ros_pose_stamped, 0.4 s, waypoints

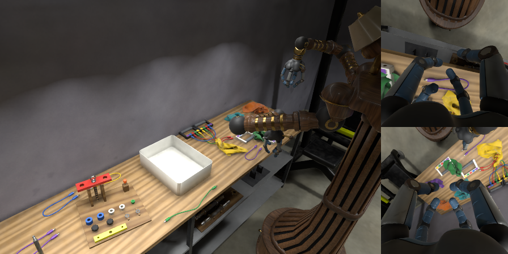R 507 -216 486, 1 0 -100, 99 14 1, 44, tips 0 -32 178, 31 0 179, 0 31 178, -32 0 179. L 413 8 66, -8 3 -100, -87 48 9, 70, tips 0 55 179, 20 0 179, 0 -34 132, -19 0 178. Base. Camera -186 1469 1170, 59 -60 -54, -69 -72 5
right_pose: {position: {x: 0.5069, y: -0.2162, z: 0.4861}, orientation: {x: 0.656, y: 0.754, z: 0.002, w: 0.002}}
right_gripper: {position: 0.0435}
right_thumb: {thumb_x: 0.0000, thumb_y: -0.0317, thumb_z: 0.1785}
right_index: {index_x: 0.0315, index_y: -0.0001, index_z: 0.1786}
right_middle: {middle_x: 0.0002, middle_y: 0.0314, middle_z: 0.1785}
right_ring: {ring_x: -0.0317, ring_y: -0.0001, ring_z: 0.1787}
left_pose: {position: {x: 0.4134, y: 0.0081, z: 0.0661}, orientation: {x: 0.507, y: -0.861, z: -0.036, w: 0.027}}
left_gripper: {position: 0.0696}
left_thumb: {thumb_x: 0.0000, thumb_y: 0.0550, thumb_z: 0.1787}
left_index: {index_x: 0.0199, index_y: -0.0003, index_z: 0.1791}
left_middle: {middle_x: 0.0001, middle_y: -0.0342, middle_z: 0.1323}
left_ring: {ring_x: -0.0193, ring_y: -0.0003, ring_z: 0.1784}
base: {forward: 0.0000, left: 0.0000, turn_left: 0.000}

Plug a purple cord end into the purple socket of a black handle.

right_pose: {position: {x: 0.5077, y: -0.2165, z: 0.4858}, orientation: {x: 0.656, y: 0.754, z: 0.001, w: 0.003}}
right_gripper: {position: 0.0436}
right_thumb: {thumb_x: 0.0000, thumb_y: -0.0318, thumb_z: 0.1785}
right_index: {index_x: 0.0313, index_y: -0.0001, index_z: 0.1788}
right_middle: {middle_x: 0.0002, middle_y: 0.0315, middle_z: 0.1785}
right_ring: {ring_x: -0.0318, ring_y: 0.0000, ring_z: 0.1787}
left_pose: {position: {x: 0.4668, y: -0.0088, z: 0.0633}, orientation: {x: 0.236, y: -0.972, z: -0.016, w: 0.012}}
left_gripper: {position: 0.0697}
left_thumb: {thumb_x: 0.0000, thumb_y: 0.0555, thumb_z: 0.1794}
left_index: {index_x: 0.0198, index_y: -0.0002, index_z: 0.1791}
left_middle: {middle_x: 0.0001, middle_y: -0.0343, middle_z: 0.1323}
left_ring: {ring_x: -0.0188, ring_y: -0.0004, ring_z: 0.1785}
base: {forward: -0.0001, left: 0.0000, turn_left: 0.000}
